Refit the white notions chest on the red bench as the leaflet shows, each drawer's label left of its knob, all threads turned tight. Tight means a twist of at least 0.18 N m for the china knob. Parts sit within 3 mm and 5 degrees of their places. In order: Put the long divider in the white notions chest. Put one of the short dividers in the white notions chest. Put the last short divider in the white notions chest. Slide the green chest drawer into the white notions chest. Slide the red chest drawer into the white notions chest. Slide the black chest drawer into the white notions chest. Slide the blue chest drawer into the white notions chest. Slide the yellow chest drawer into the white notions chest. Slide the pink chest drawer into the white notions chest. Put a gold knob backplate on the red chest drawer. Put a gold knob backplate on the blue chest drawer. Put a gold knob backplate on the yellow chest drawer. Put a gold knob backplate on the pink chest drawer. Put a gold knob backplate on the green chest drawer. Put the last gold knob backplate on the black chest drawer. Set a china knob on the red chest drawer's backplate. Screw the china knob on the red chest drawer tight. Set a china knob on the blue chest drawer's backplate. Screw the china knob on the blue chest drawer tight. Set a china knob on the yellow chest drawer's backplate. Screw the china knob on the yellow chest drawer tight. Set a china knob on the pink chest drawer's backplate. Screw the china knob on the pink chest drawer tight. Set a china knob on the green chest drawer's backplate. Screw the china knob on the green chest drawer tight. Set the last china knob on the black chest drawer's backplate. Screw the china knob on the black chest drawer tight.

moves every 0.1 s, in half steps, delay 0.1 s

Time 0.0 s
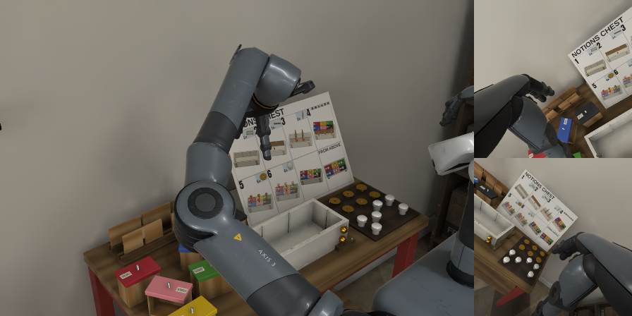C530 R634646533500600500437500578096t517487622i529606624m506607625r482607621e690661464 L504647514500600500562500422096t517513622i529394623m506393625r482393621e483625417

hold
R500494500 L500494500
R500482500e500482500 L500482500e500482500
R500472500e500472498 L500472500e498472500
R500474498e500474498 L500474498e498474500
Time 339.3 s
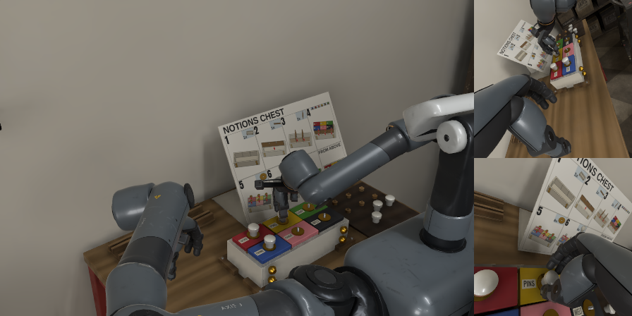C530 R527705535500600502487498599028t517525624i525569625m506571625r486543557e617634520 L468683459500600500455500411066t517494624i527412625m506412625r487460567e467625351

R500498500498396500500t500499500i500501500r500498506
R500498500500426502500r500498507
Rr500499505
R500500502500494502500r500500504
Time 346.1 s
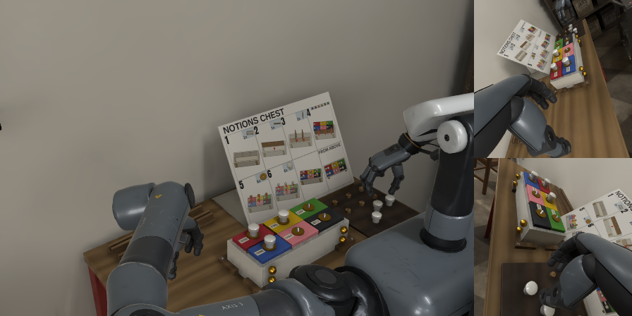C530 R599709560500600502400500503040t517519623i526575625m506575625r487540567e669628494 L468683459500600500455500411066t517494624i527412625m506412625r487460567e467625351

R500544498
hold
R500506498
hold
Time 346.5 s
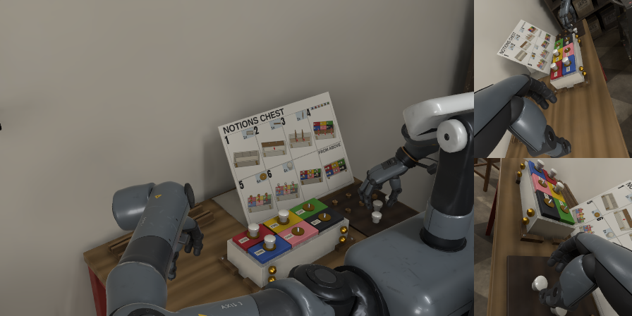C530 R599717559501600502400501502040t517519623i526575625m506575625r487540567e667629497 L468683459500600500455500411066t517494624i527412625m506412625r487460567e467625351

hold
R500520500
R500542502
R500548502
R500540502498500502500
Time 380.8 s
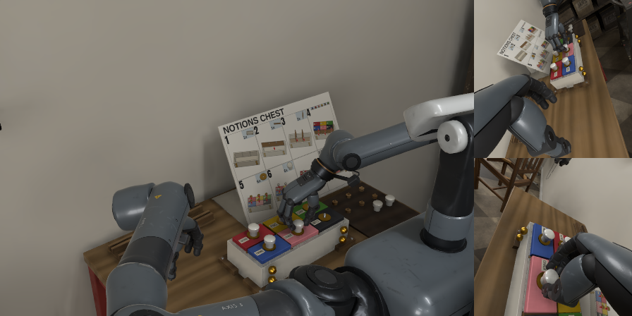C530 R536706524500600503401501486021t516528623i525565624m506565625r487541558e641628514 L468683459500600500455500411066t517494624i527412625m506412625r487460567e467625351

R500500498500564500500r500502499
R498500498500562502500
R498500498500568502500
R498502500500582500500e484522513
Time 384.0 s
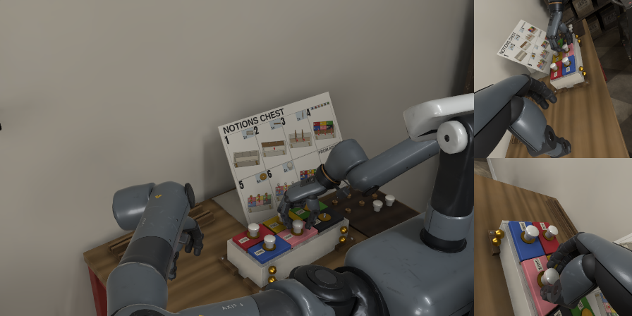C530 R536706523500600502402500520029t517524623i526569625m506570625r487540565e642624512 L468683459500600500455500411066t517494624i527412625m506412625r487460567e467625351

R500500504500446500500r500500501
R500498500500442500500e488516512
R500498498500436500500e491552522
R502500498500434498500e491566524
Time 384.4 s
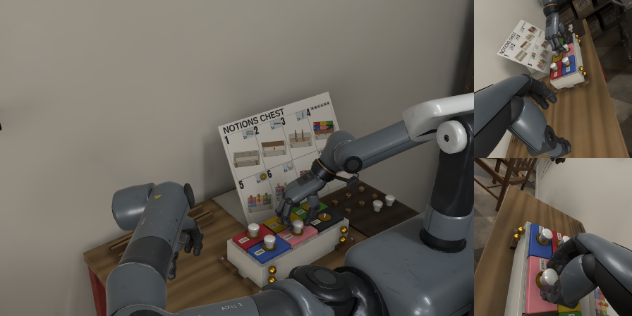C530 R536705524499600503402500478029t517524623i526569625m506570625r487540566e639622513 L468683459500600500455500411066t517494624i527412625m506412625r487460567e467625351

R502500500500422498500
R500500502500406500500
R498500500498398500500
R500500500500396498500e411532519
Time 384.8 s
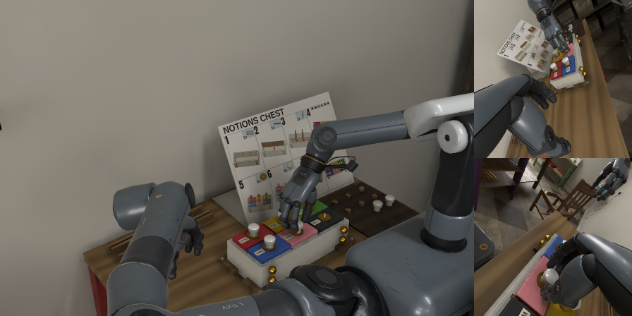C530 R536706524499600503434502425029t517524623i526569625m506570625r487540566e633635518 L468683459500600500455500411066t517494624i527412625m506412625r487460567e467625351

R500500500500422498500
R500500500500464498500
hold
hold
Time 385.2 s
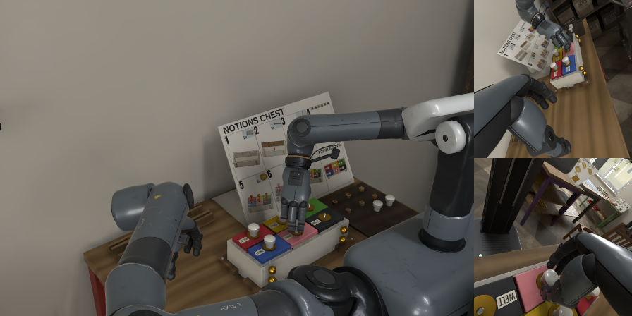C530 R536706524500600502474501404029t517524623i526569625m506570625r487540566e620640521 L468683459500600500455500411066t517494624i527412625m506412625r487460567e467625351

hold
hold
Rt500503500i500497500m500496500
Rt500505500i500495500m500495500
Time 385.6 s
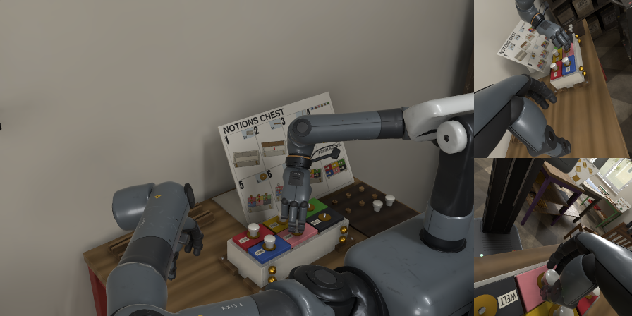C530 R536706524500600502473502404029t517524623i526569625m506570625r487540566e620640521 L468683459500600500455500411066t517494624i527412625m506412625r487460567e467625351

Ri500495500m500495500
Rt500499500i499495500m500499500
Rt501503499i500499499m500498499
Rt501508498i500498499m500496498r500500498
R500500500500506500500t501508498r500500497
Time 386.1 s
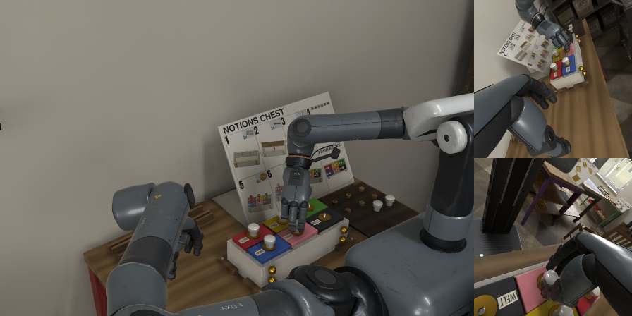C530 R536706524500600502473502404023t517526623i525566625m506566625r487540566e620640521 L468683459500600500455500411066t517494624i527412625m506412625r487460567e467625351

R500500498500530500500t500506499m500497499
R500500498500556500500r500500497e548482494
R502500498500578500500r500500497
R502500500502590500500
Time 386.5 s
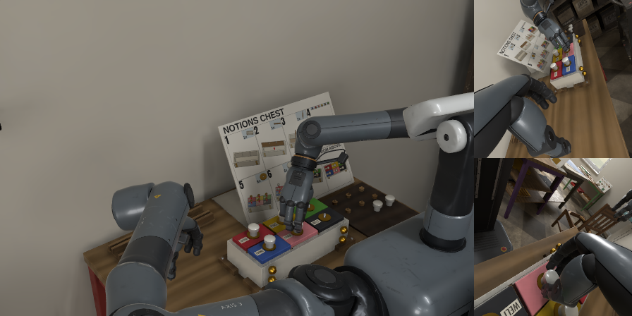C530 R536706524500600502446502416022t516527623i525566625m506566625r487541562e625638520 L468683459500600500455500411066t517494624i527412625m506412625r487460567e467625351

R500500500500592502500t501506499i500497500r500500497e569464476
R500500500500590502500t502507498i500496499m500496498
R500500500500580500500r500501498e537456477
R500500500500570502500t502508499m500495499r500501498
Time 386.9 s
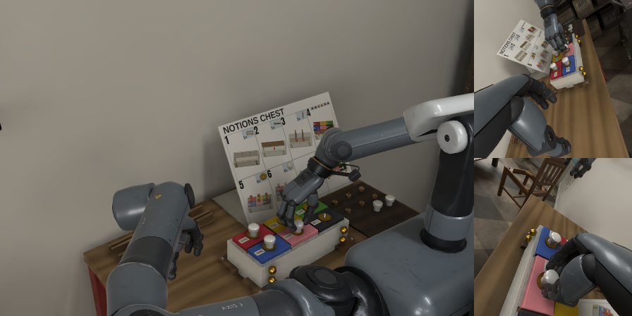C530 R536706524501600503405501468021t516528623i525565625m506566624r487541559e639631516 L468683459500600500455500411066t517494624i527412625m506412625r487460567e467625351

R500500500500566502500
R500500498500562502500e512496492
R498500498500562500500t501508498r500501499
R498500498500564500500
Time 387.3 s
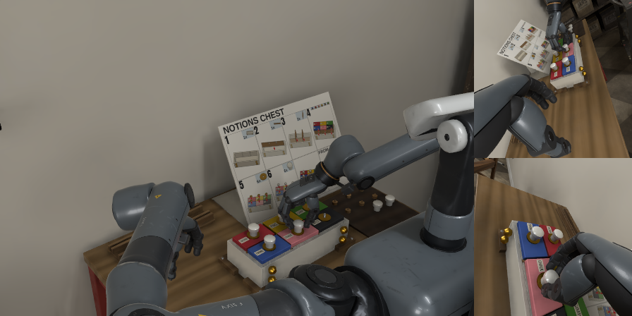C530 R536705523500600502401500516021t516528624i525565624m506566625r487542557e643626513 L468683459500600500455500411066t517494624i527412625m506412625r487460567e467625351

R498500500500576502500
R498500502502590502500
R498500502502596502500e445514520
R498500502500598500500
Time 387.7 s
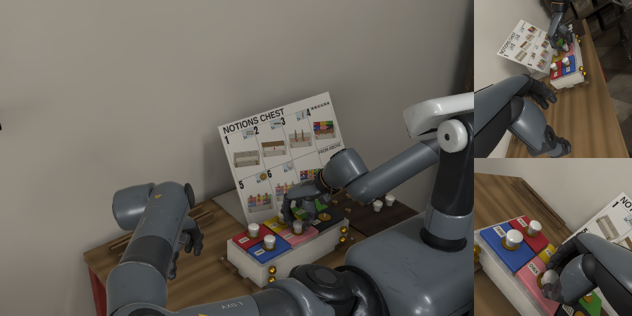C530 R536706523500600502428499569021t516528623i525565624m506566625r486542557e641631515 L468683459500600500455500411066t517494624i527412625m506412625r487460567e467625351

R498500502500596500500
R498500502502598500500e407504519
R500500502500598498500
R500500502500596498500t504508498
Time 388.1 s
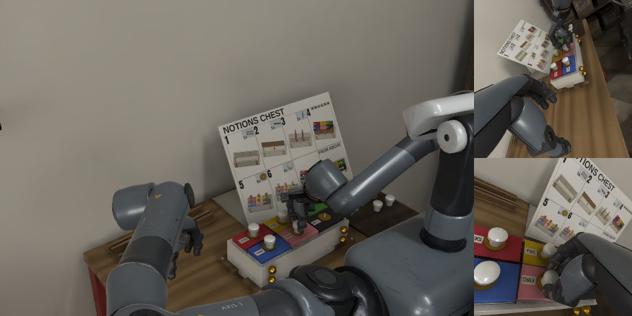C530 R535705523499600502493498600021t515528623i525565624m506565625r486543557e624632519 L468683459500600500455500411066t517494624i527412625m506412625r487460567e467625351

R500500500500596498500e414512499
R500500500500594498500e418492491
R502500498500562498500e446484490
R502500498500524498500
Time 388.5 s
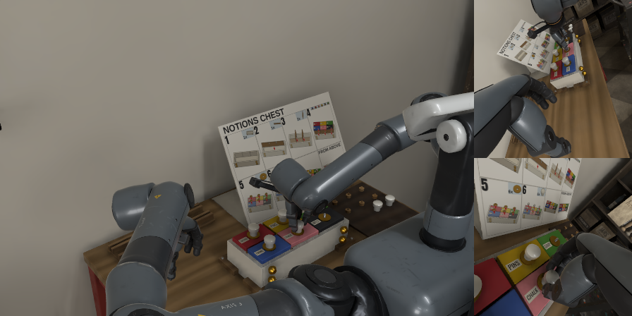C530 R535705524499600502557499582021t516528623i525564624m506566625r486543557e606633520 L468683459500600500455500411066t517494624i527412625m506412625r487460567e467625351

hold
hold
R502500498500494500500t503506499i500498500m500496498
R500500498500484500500t501502500i500499500m500498500
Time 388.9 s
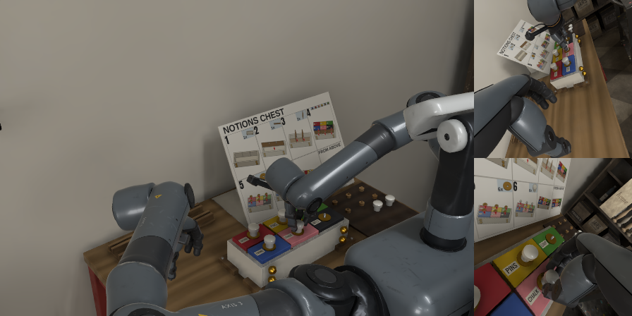C530 R535705523500600502560498580021t516528623i525565624m506566625r486543557e604632519 L468683459500600500455500411066t517494624i527412625m506412625r487460567e467625351

R500500500500460500500t500499500i500500499m500501500
R500500500500436500500t499499500i500501500m500502500e544486501
R502500498500416500500t499498500i500502500m500503500
R502498498500402500500t499498500i500502500m500503500
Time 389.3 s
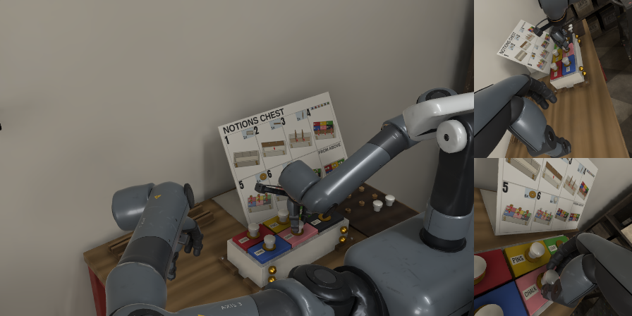C530 R535705523500600502527498596024t516526623i525566624m506567625r486543557e610630519 L468683459500600500455500411066t517494624i527412625m506412625r487460567e467625351

R502498500500396500500e600492493
R502500500498396500500t500499500i500501500m500502500r500499502
R500500498498394500500i500501500r500499505
R500498500500402500500t501499500i500501500m500500499r500499505e577492476
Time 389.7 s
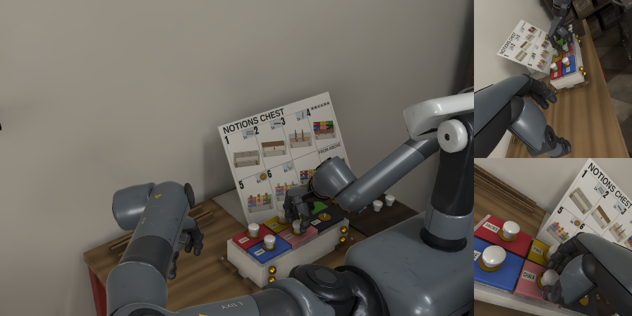C530 R536706523501600502451499587028t516525623i525568624m506570625r487542558e629629518 L468683459500600500455500411066t517494624i527412625m506412625r487460567e467625351

R500496502500440502500r500499506
R500498502500478504500i500501500r500499505
hold
Rr500500502
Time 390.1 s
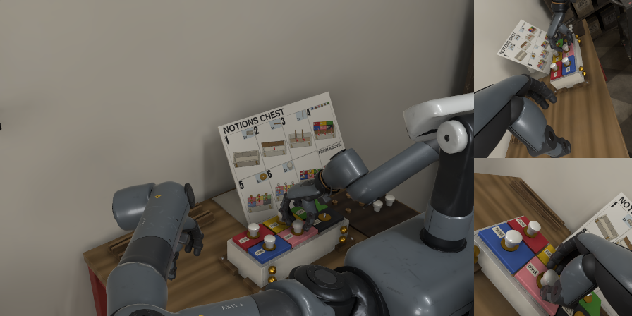C530 R536706523500600503422498563029t517524623i526569624m506570624r487540565e640628514 L468683459500600500455500411066t517494624i527412625m506412625r487460567e467625351

Rt500502500i500499500m500498500
Rt500504500i500496500m500495500r500500501
Rt500504500
Rt500504500i500496500m500495500
Rt500499500i500496500m500501500
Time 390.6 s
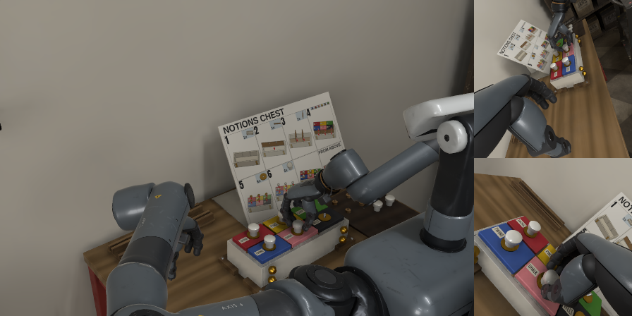C530 R536706523499600502422498563024t517526623i525566624m506566625r487540567e640628514 L468683459500600500455500411066t517494624i527412625m506412625r487460567e467625351

Rt500501500i500501500m500499500
Rt501512497i500496499m500494498r500500499
Rt502521494i499492497m500490496r500500497
Rt502521493i499491497m500490496
R500498500500506498500t502520494i499490497m500489496r500500497
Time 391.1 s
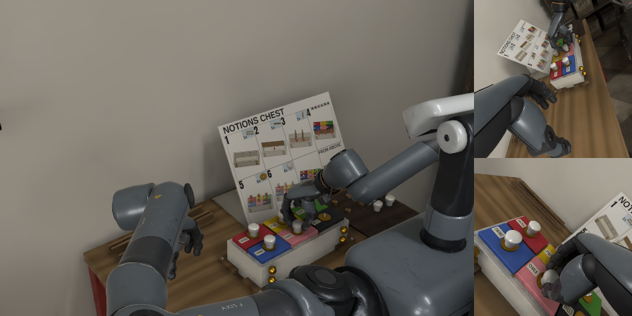C530 R536706523499600502422498563020t517529623i525565624m506565624r487540565e640628514 L468683459500600500455500411066t517494624i527412625m506412625r487460567e467625351

R502498500500512498500t502520494r500500497
R502498500500526500500t502521493i499490497r500500497
R500498500500538500500i499490497m500488495r500500497
R500498500500544500500t504525492i499489497m500487495r500500497
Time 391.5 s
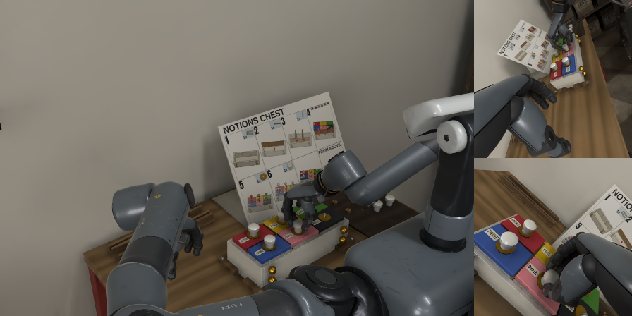C530 R536705523500600502432498574019t515529623i525564624m506565625r487540561e639628515 L468683459500600500455500411066t517494624i527412625m506412625r487460567e467625351

R500500500500546500500t506528490i499488497m500485494
R502500500500548500500t508528489i499488496m500484493r500501498
R502500500500546500500i499489496r500501498e456496509
R502500500500546500500
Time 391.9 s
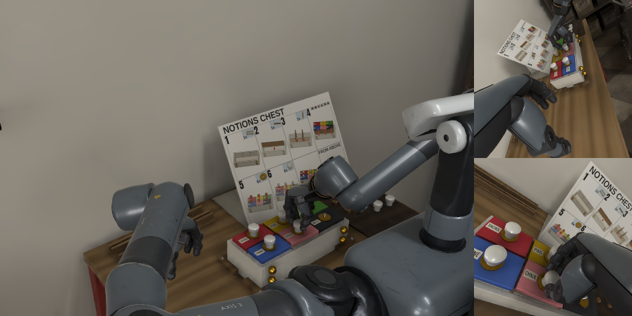C530 R535705523499600502461498592019t513529623i525563624m506566625r487541558e631629518 L468683459500600500455500411066t517494624i527412625m506412625r487460567e467625351

R502500500500548498500
R502500500500546498500t510528490r500501499
R502500498500542500500
R504500498500528500500t512528490
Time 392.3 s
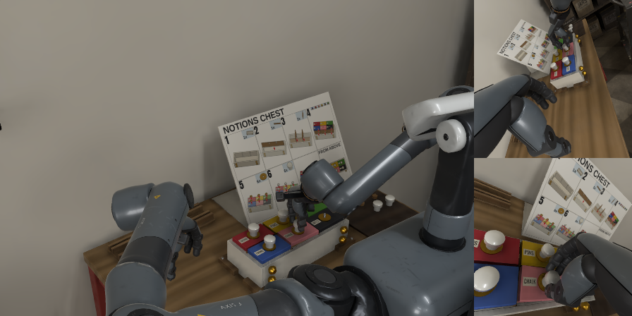C530 R535705523500600502494498600018t511530623i525562624m506566625r487542557e621629519 L468683459500600500455500411066t517494624i527412625m506412625r487460567e467625351

Re486492498
hold
Rt514528490
R504500498498500500500t511521493i499492497m500487494
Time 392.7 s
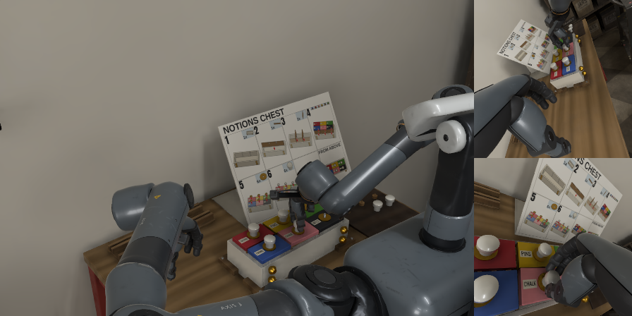C530 R535705523500600503502497600018t511530623i525563624m506566625r486542556e618629519 L468683459500600500455500411066t517494624i527412625m506412625r487460567e467625351

R502500498498486500500t504507498i500497499m500495498
R502500498500472500500t499500500i500501500m500501500
R500500498500466500500t499499500m500501500
R500500500500466500500t499499500i500501500m500502500
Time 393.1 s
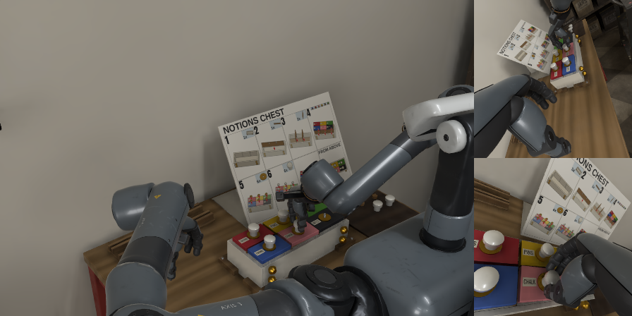C530 R535705523500600502488498599022t512528623i525564624m506567625r486542556e621629519 L468683459500600500455500411066t517494624i527412625m506412625r487460567e467625351

R498500500500478500500t499499500i500502500m500502500
Rt500495500i501505500m500505500r500499502
R498500500498498500500t503495500i501506501m500503500r500499505
Rt504496500r500499505 L500500498
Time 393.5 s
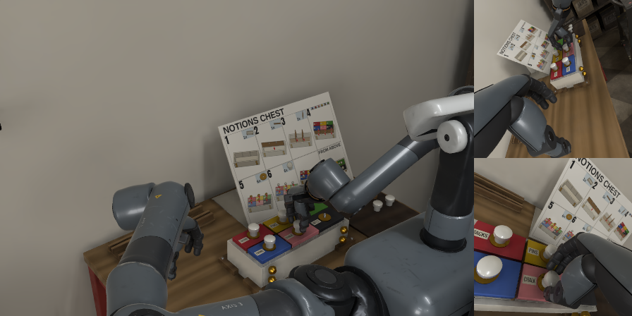C530 R535705523500600502475498597029t512524623i525568624m506571625r487542557e625629519 L468683459500600500455500411066t517494624i527412625m506412625r487460567e467625351

R500500500500500500500t504499500i500502500r500499506
Rt503501501m500499500r500499506
R502500500500502500500t502506500i500497500m500497499
R502500500500504500500t501502500i500499500m500498499
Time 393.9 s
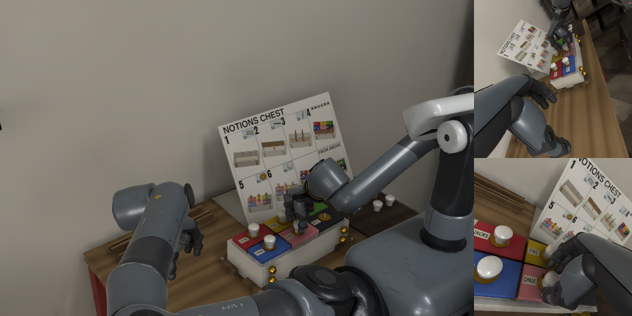C530 R535705523500600502475498597032t516522624i526571624m506571625r487540565e625629519 L468683459500600500455500411066t517494624i527412625m506412625r487460567e467625351

Rt500505499i500498500m500497499
Rt500499500i500501500m500500501
R502500500i500501500 L500500502
Rm500501500
Rt500502500i500498500m500497499
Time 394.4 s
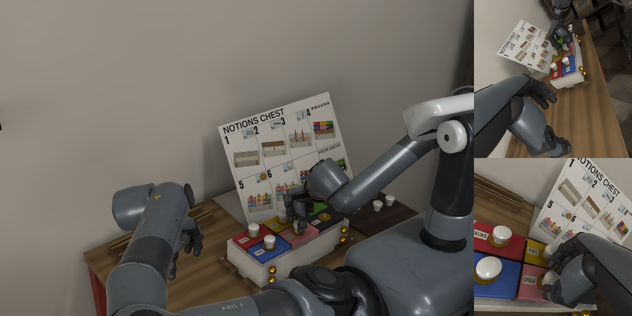C530 R535705523500600502477498597028t517525623i526570624m506569625r487540566e625629519 L468683459500600500455500411066t517494624i527412625m506412625r487460567e467625351

Rt500504500i500496500m500494499
Rt500504500m500495500
Rt500501500i500496500m500501500
Rt500499500i500496500
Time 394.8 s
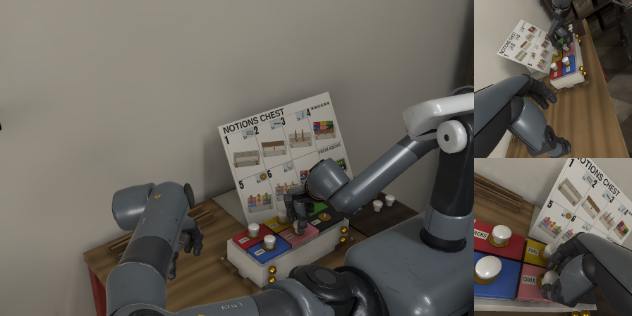C530 R535705523500600502477498597023t517527624i525567624m506567625r487540566e625629519 L468683459500600500455500411066t517494624i527412625m506412625r487460567e467625351

Ri500496500
Rt500504499i500499499m500498499
Rt501514496i500495498m500493498r500500498
Ri500495498r500500497
R502498500500504500500t501514496i499493498m500493498
R502498500500512500500t501516496i499492498m500492498r500500497
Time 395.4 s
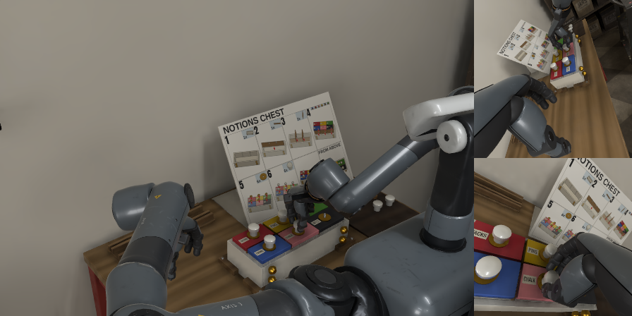C530 R535705523500600502477498597020t517529623i525564624m506567624r487540565e625629519 L468683459500600500455500411066t517494624i527412625m506412625r487460567e467625351

R502500500500528500500t502518495i499490498m500491497r500500497
R502500500500544500500e458498503
R502502500500550500500t504520494i499490497m500489496r500500497
R502502500500552500500t506523492i499489496m500487495
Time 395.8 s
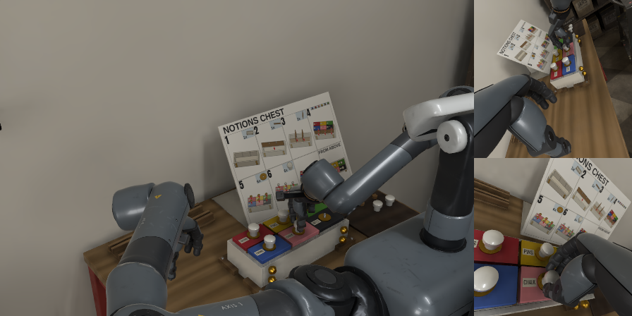C530 R535705523499600502496498600019t514529623i525563624m506567624r487540561e620629519 L468683459500600500455500411066t517494624i527412625m506412625r487460567e467625351

R502502500500552500500t508526491i499488496m500486495r500501497
R504500498500548498500t510527490m500485494
R506502498498532498500t512527490r500501498
Ri499492497r500501499
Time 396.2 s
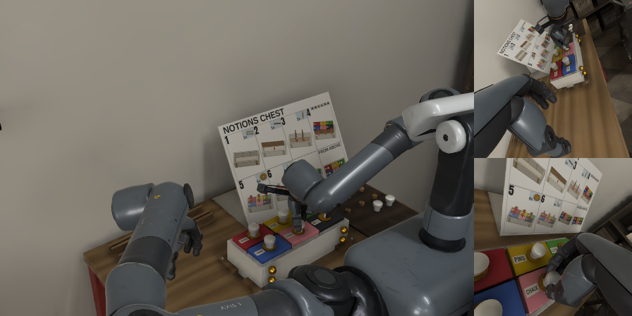C530 R535705523499600502533498594017t512530623i525560623m506567624r487541558e610631520 L468683459500600500455500411066t517494624i527412625m506412625r487460567e467625351

hold
hold
R504504498500486500500t506514496i500496499m500491497e508490498
R504504498500470500500t499500500i500499500m500499500
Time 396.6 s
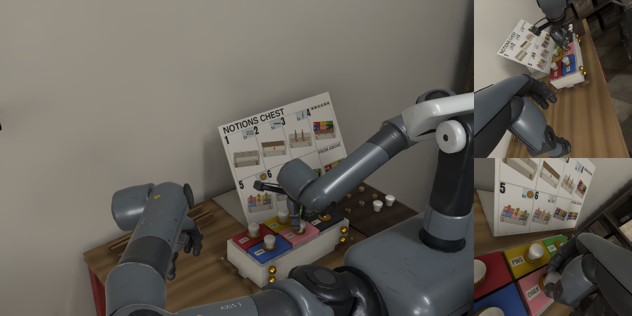C530 R535705523499600502538498593017t513530623i525559623m506567624r487542557e609631520 L468683459500600500455500411066t517494624i527412625m506412625r487460567e467625351

R504502498498466500500t499499500i500501500m500501500
R504502500498466500500t499499500i500501500m500502500
R504502500500478500500t499499500i500502500m500503500
R504502500500492500500t499499499i500503500m500503500
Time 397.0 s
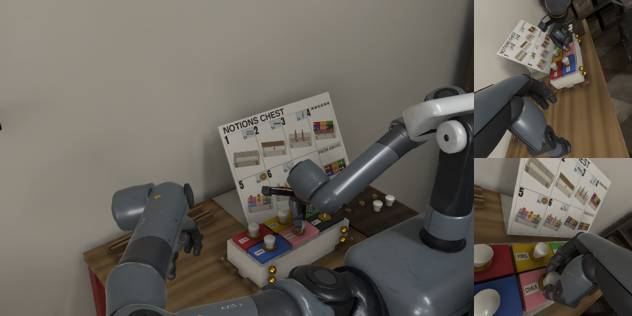C530 R535705523499600502515498599021t513527623i525561624m506568624r487542557e615629519 L468683459500600500455500411066t517494624i527412625m506412625r487460567e467625351

R500502500t501496499i501508500m500504500r500499504
Rt503495500i501509500m500501500r500498506
Rt503496501i501508501r500498506
R502488500500498500500t502495501i501506501m500503500r500499505 L500500498
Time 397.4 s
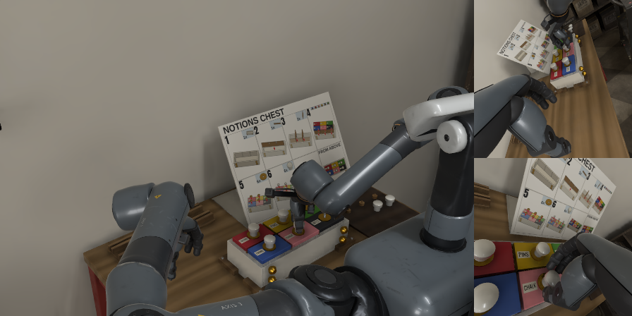C530 R535705523500600502512498599031t514523623i526569624m506572624r487541560e615629519 L468683459500600500455500411066t517494624i527412625m506412625r487460567e467625351

R504460502r500500504
R516444512500490500500t501498500
R543458535500474500500
R566478554500460500500e623488476 L502498500
